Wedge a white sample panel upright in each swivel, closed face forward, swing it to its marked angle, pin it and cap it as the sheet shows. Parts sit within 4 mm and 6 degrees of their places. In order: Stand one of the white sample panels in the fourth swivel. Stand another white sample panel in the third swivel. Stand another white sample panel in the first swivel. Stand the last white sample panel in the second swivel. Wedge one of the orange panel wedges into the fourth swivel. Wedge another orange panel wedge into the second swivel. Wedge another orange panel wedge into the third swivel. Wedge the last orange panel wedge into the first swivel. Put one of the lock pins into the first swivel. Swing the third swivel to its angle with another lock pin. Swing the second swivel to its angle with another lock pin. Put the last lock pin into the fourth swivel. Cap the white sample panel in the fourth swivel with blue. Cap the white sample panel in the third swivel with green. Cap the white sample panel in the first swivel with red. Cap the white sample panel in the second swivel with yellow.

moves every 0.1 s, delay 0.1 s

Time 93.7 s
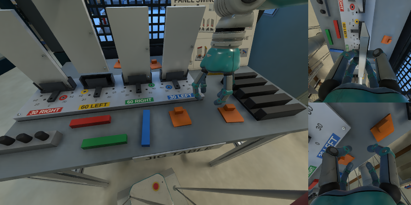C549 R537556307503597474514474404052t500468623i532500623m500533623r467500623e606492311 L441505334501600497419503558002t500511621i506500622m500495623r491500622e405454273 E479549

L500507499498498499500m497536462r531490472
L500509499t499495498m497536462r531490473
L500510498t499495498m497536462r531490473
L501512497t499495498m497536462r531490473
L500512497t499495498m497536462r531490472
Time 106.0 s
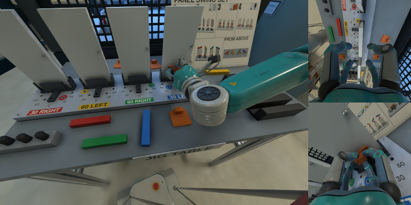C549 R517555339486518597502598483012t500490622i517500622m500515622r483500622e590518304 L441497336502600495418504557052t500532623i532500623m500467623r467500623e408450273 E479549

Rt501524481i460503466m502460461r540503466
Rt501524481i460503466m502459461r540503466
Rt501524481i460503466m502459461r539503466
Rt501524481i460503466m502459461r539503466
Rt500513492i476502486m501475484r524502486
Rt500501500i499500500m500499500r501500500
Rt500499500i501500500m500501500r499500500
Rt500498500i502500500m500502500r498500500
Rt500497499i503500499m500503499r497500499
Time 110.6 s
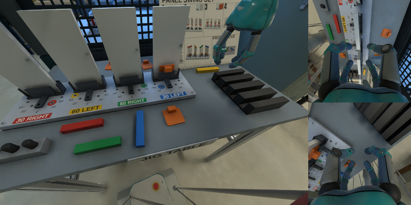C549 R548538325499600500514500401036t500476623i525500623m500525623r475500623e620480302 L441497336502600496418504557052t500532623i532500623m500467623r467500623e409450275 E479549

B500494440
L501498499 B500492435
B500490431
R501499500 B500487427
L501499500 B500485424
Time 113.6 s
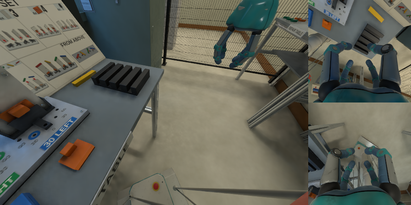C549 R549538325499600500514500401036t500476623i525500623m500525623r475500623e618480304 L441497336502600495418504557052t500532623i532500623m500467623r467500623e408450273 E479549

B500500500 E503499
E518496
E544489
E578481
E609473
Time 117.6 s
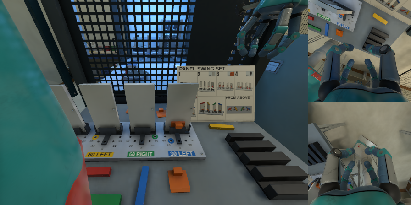C532 R600543213500600501412500452036t500476623i525500623m500525623r475500623e605485140 L558511330488598487543517589036t500525622i524500622m500475622r477500622e490461339 E549531

L460523532492515502500t500502501i504500501m500497501r496500501
L459522532493514501500
L458522531493514500500m500496502
L458522530493514499500i503500501
L458522529494514498500m500499501
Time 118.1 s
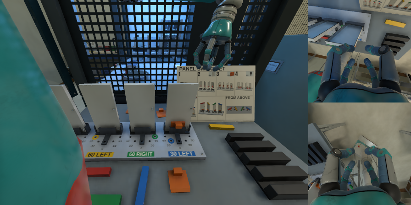C532 R600543213500600501412500452036t500476623i525500623m500525623r475500623e605485140 L536524347481596478565529571039t500526623i526500623m500474623r474500623e473469350 E549531

L457522528494513497500
L456522528494513497500
L456523527495514497500
L457524526495514496500
L457525524495515495500
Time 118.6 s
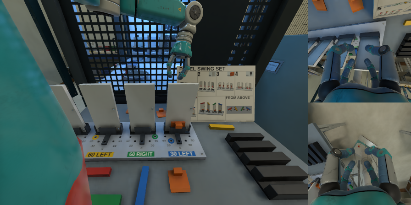C532 R600543213500600501412500452036t500476623i525500623m500525623r475500623e605485140 L513537363480594472581532548040t500526623i527500623m500473623r474500623e455475355 E549531

L457526524496515495500
L457527522497516494500
L456528521497517494500
L456529521497518494500
L456529520497518493500
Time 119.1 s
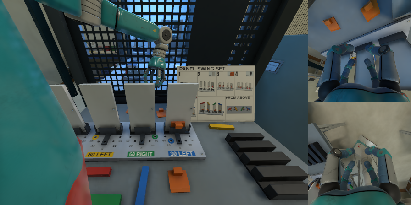C532 R600543213500600501412500452036t500476623i525500623m500525623r475500623e605485140 L490552375480594471595526519040t500526623i527500623m500473623r474500623e440481355 E549531

L456529519498518493500
L457529520499517492500
L459530519500516491500
L464530517501515490500
L475527512501511490500
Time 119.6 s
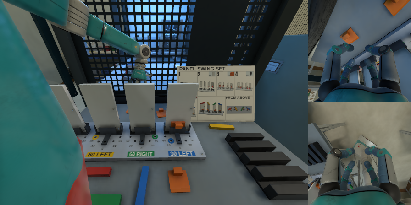C532 R600543213500600501412500452036t500476623i525500623m500525623r475500623e605485140 L467569386485595473599512488040t500526623i527500623m500473623r474500623e429487353 E549531

L485521507500507491500
L494514503500503494500
L498507500500501496500
L500503499
hold
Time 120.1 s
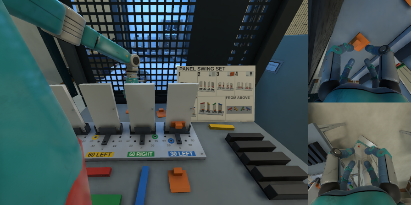C532 R600543213500600501412500452036t500476623i525500623m500525623r475500623e605485140 L462578389494596474598500479040t500526623i527500623m500473623r474500623e427491352 E549531

hold
hold
hold
L498506500501500501500
L497513500
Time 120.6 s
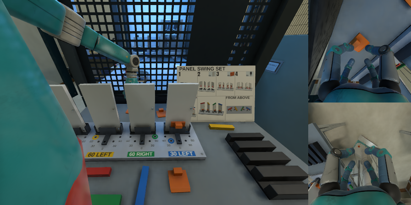C532 R600543213500600501412500452036t500476623i525500623m500525623r475500623e605485140 L462579389494596474598500479040t500526623i527500623m500473623r474500623e427491352 E549531

L498518500500500501500
L498519500
L499519499
L499517499
L500512500
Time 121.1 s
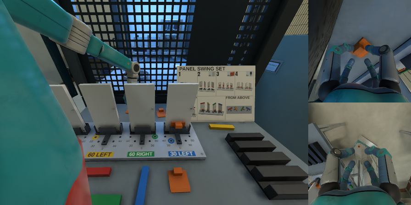C532 R600543213500600501412500452036t500476623i525500623m500525623r475500623e605485140 L461589389493596475598502479040t500526623i527500623m500473623r474500623e432500351 E549531

L500506500
L500502500
hold
hold
hold
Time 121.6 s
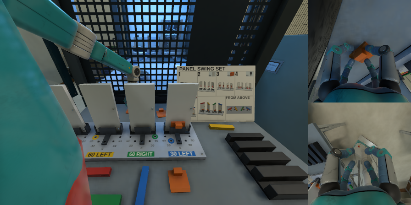C532 R600543213500600501412500452036t500476623i525500623m500525623r475500623e605485140 L461592389493596475598502479040t500526623i527500623m500473623r474500623e434501350 E549531

Lt500496500i495500500m500505500r504500500
hold
Lt500496500i495500500m500505500r504500500
Lt500496500i495500500m500506500r504500500
Lt500496500i495500500m500505500r504500500
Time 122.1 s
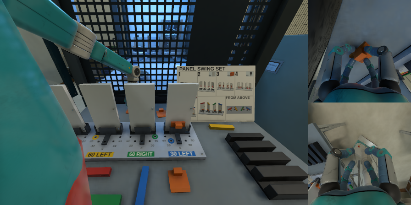C532 R600543213500600501412500452036t500476623i525500623m500525623r475500623e605485140 L461592389493597475598502479031t500522623i522500623m500478623r477500623e434501350 E549531

Lt500496500i495500500m500506500r504500500
Li495500500m500501499r505500500
Lt500501500i495500500m500501499r505500500
Li495500500r505500500
Li495500500r505500500
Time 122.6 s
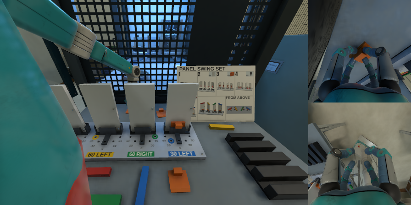C532 R600543213500600501412500452036t500476623i525500623m500525623r475500623e605485140 L461592389493597475598502479027t500520623i515500623m500480623r484500623e434501350 E549531

Lt500498499i498500499m500502499r502500499
Lt500486494i482500489m500519491r518500490
Lt500475486i468500474m500534477r532500475
Lt500470478i461500462m500540465r539500463
L499495499t500471479i462500464r538500465
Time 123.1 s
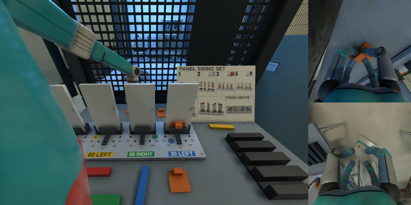C532 R600543213500600501412500452036t500476623i525500623m500525623r475500623e605485140 L461592389493597475598502479022t500518622i512500622m500483623r486500622e434501350 E549531

L500489499i463500465m500539466r537500466
L501480498501500501500r537500467
L505472496501501503500
L510463493500502504500e495471506
L516456488499503504500e496470506
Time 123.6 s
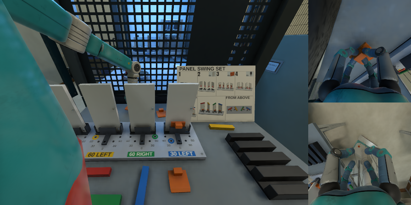C532 R600543213500600501412500452036t500476623i525500623m500525623r475500623e605485140 L463583388490597476597505478021t500517622i512500622m500483622r487500622e430492352 E549531

L520452485499503503500
L520452484498501502500
L520450486498500501500
L519450488498499501500
L518448489498499500500
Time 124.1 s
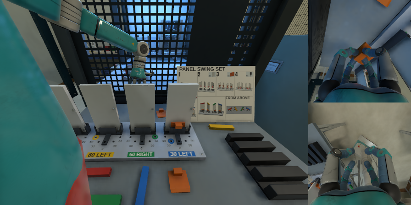C532 R600543213500600501412500452036t500476623i525500623m500525623r475500623e605485140 L472561381486596475597508475021t500517622i512500622m500483622r487500622e427481354 E549531

L518449488498499499500
L517449487498499499500
L516449487499499499500
L516449487500499499500
L516449486500499498500
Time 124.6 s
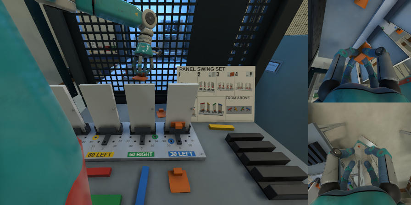C532 R600543213500600501412500452036t500476623i525500623m500525623r475500623e605485140 L483531374487595472597506477021t500517622i512500622m500483622r487500622e427468354 E549531

L514449486501499498500
L513452486502499498500
L511460488501499498500e502483498
L508470491501500498500
L504480494501500498500i463500466r536500468
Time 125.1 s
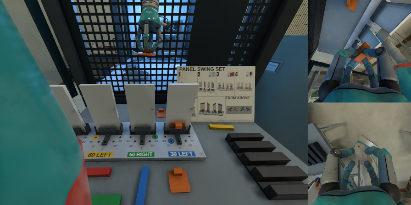C532 R600543213500600501412500452036t500476623i525500623m500525623r475500623e605485140 L490507368492596474598503479021t500517622i512500622m500483622r487500622e428459353 E549531

L502489496
L501494498
hold
hold
hold
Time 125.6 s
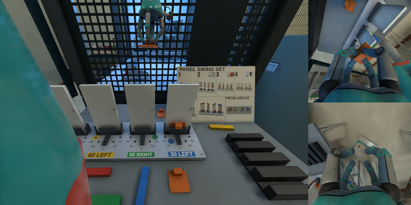C532 R600543213500600501412500452036t500476623i525500623m500525623r475500623e605485140 L492503366493597475598502479021t500517622i512500622m500483622r487500622e428458353 E549531

hold
B498500499
B490500495
L498498499 B480500489
B470500481
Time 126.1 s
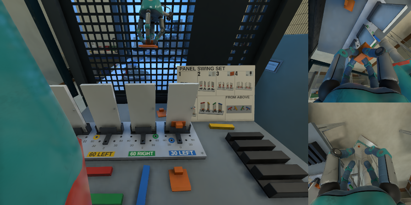C532 R600544212499600500412500452036t500476623i525500623m500525623r475500623e605485141 L491504366493596475598502479021t500517622i512500622m500483622r487500622e428458353 E549531

B461500474
R498498498 L499498498 B452500467
Lt500471479i463499467m500539465r536499469 B445500462
R499498498 L499498498 B439500457
B435500452
